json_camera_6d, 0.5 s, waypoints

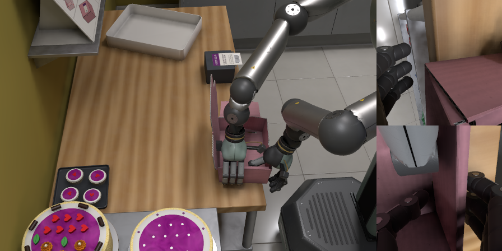R 139 163 1422, -1 85 52, -5 52 -85, 25, tips 0 -21 144, 23 22 147, 0 21 146, -23 21 147. L 238 176 1442, -38 72 58, -92 -33 -20, 66, tips 0 43 145, 23 -41 147, 0 -41 147, -23 -40 146. Base. Camera 1992, -2 -69 -73
{"right": {"position": [0.139, 0.163, 1.422], "rotation": [0.999, 0.033, -0.035, -0.047, 0.520, -0.853], "gripper": 0.025, "thumb": [0.000, -0.021, 0.144], "index": [0.023, 0.022, 0.147], "middle": [0.000, 0.021, 0.146], "ring": [-0.023, 0.021, 0.147]}, "left": {"position": [0.238, 0.176, 1.442], "rotation": [-0.049, 0.614, -0.788, -0.925, -0.326, -0.197], "gripper": 0.066, "thumb": [0.000, 0.043, 0.145], "index": [0.023, -0.041, 0.147], "middle": [0.000, -0.041, 0.147], "ring": [-0.023, -0.040, 0.146]}, "base": [0.000, 0.000, 0.000]}

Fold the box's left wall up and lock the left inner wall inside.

{"right": {"position": [0.138, 0.164, 1.422], "rotation": [0.999, 0.032, -0.036, -0.047, 0.521, -0.852], "gripper": 0.041, "thumb": [0.000, -0.033, 0.146], "index": [0.023, 0.028, 0.146], "middle": [0.000, 0.026, 0.146], "ring": [-0.023, 0.027, 0.147]}, "left": {"position": [0.238, 0.184, 1.446], "rotation": [-0.050, 0.611, -0.790, -0.938, -0.301, -0.174], "gripper": 0.063, "thumb": [0.000, 0.040, 0.147], "index": [0.023, -0.042, 0.147], "middle": [0.000, -0.042, 0.147], "ring": [-0.023, -0.041, 0.146]}, "base": [0.000, 0.000, 0.000]}
